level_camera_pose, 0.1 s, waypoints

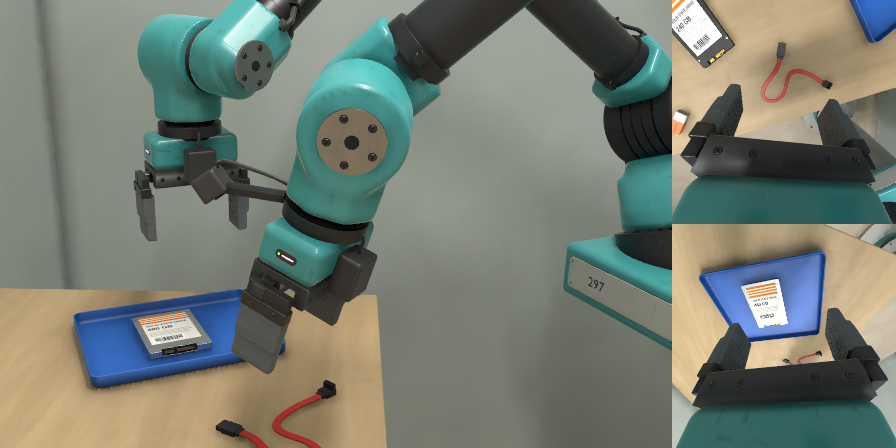R -161 278 877, -1 100 2, 91 0 42, 94. L -36 289 621, -28 95 16, 49 0 87, 94. Camera 407, 0 30 95, 100 -1 0
R460569469499600502591500542094 L491572405472595516549500587094

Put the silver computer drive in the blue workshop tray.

done
